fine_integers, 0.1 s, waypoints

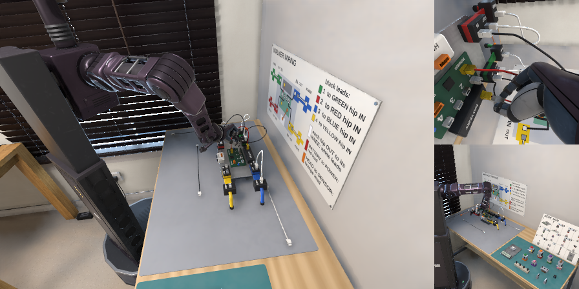R 329 -490 148, 42 -58 -70, 85 53 7, 2, tips 15 29 104, 16 49 105, 6 38 52, -8 36 47, -18 35 43. Base. Camera -259 -829 646, 64 49 -60, 56 -82 -8
32948,-48961,14823,11866,20600,-4114,178,1536,2926,10417,1558,4922,10507,559,3806,5220,-821,3641,4725,-1844,3492,4280,0,0,0

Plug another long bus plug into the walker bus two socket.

33954,-48682,11233,10319,19753,-4412,0,1818,4934,9611,1619,3035,9629,558,3757,5292,-827,3656,4713,-1788,3403,4296,24,15,7
